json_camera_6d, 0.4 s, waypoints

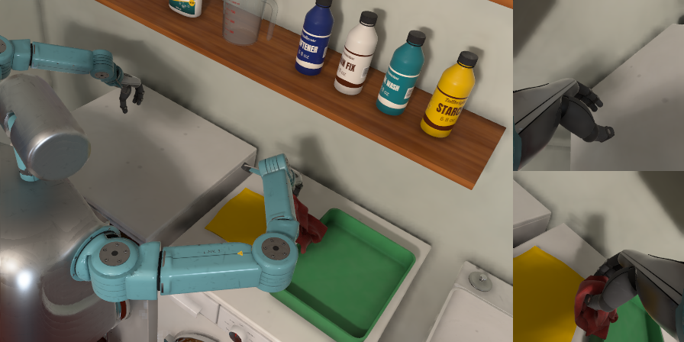R 77 82 1425, -12 73 68, 64 -46 61, 34, tips 15 23 124, 21 74 125, 5 71 125. L -410 -216 1653, -13 73 67, -47 55 -69, 46, tips 15 -17 125, 21 -77 125, 4 -78 125. Base. Camera 1982, 14 -73 -67
{"right": {"position": [0.077, 0.082, 1.425], "rotation": [-0.757, -0.511, 0.409, 0.642, -0.461, 0.612], "gripper": 0.034, "thumb": [0.015, 0.023, 0.124], "index": [0.021, 0.074, 0.125], "middle": [0.005, 0.071, 0.125]}, "left": {"position": [-0.410, -0.216, 1.653], "rotation": [0.874, 0.406, -0.268, -0.468, 0.551, -0.691], "gripper": 0.046, "thumb": [0.015, -0.017, 0.125], "index": [0.021, -0.077, 0.125], "middle": [0.004, -0.078, 0.125]}, "base": [0.000, 0.000, 0.000]}

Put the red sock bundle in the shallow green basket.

{"right": {"position": [0.019, 0.058, 1.440], "rotation": [-0.804, -0.476, 0.357, 0.580, -0.491, 0.650], "gripper": 0.034, "thumb": [0.015, 0.023, 0.124], "index": [0.021, 0.073, 0.125], "middle": [0.004, 0.071, 0.125]}, "left": {"position": [-0.410, -0.216, 1.653], "rotation": [0.874, 0.405, -0.268, -0.468, 0.552, -0.690], "gripper": 0.046, "thumb": [0.015, -0.016, 0.125], "index": [0.021, -0.077, 0.125], "middle": [0.004, -0.078, 0.125]}, "base": [0.000, 0.000, 0.000]}
